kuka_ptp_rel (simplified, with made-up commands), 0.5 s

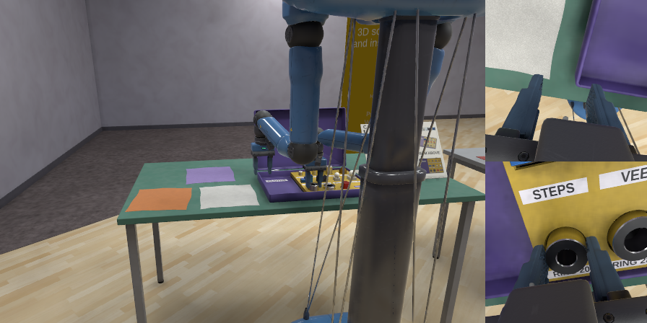R joints -42 7 84 0 -91 43, 375 48 53, 0 0 -100, -2 -100 0, 44. L joints 13 -9 115 0 -107 -14, 368 283 132, 0 0 -100, -2 -100 0, 50. Torso joints 801. Base. Camera -1000 574 594, 95 -14 -29, -15 -99 -1

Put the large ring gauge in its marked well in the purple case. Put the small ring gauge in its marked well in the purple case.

R: PTP_REL {A1 0.05, A2 0.33, A3 -2.10, A4 0.00, A5 1.75, A6 -0.55}
R: GRIP(33.6)
L: GRIP(49.2)
